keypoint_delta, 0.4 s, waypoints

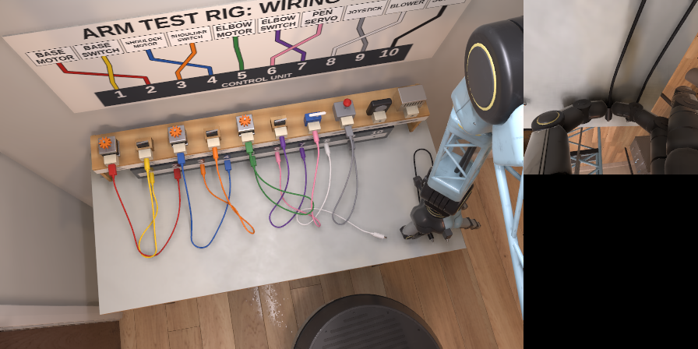R 456 1151 201, 21 97 -14, 94 -16 31, 5, tips 0 -18 156, 30 111 168, 0 11 159, -30 115 164. Base. Camera 1157, 0 96 30, 100 0 0

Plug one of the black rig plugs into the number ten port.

R501494500505499502495501498t500513494i500497502m500480488r500487509 B500500500
